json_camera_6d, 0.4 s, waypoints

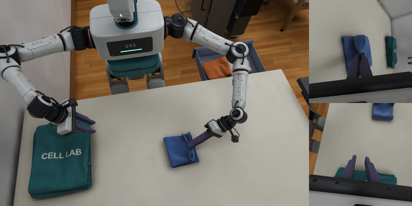R -272 104 942, 43 35 83, 16 88 -45, 30. L 176 201 1039, -74 57 36, -58 -25 -77, 8. Base. Camera 1871, -2 -46 -89
{"right": {"position": [-0.272, 0.104, 0.942], "rotation": [0.887, -0.332, -0.321, 0.164, 0.876, -0.454], "gripper": 0.030}, "left": {"position": [0.176, 0.201, 1.039], "rotation": [0.347, 0.782, -0.518, -0.580, -0.255, -0.774], "gripper": 0.008}, "base": [0.000, 0.000, 0.000]}

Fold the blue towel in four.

{"right": {"position": [-0.273, 0.104, 0.942], "rotation": [0.887, -0.333, -0.320, 0.161, 0.873, -0.460], "gripper": 0.030}, "left": {"position": [0.182, 0.206, 1.050], "rotation": [0.354, 0.784, -0.510, -0.530, -0.281, -0.800], "gripper": 0.007}, "base": [0.000, 0.000, -0.001]}
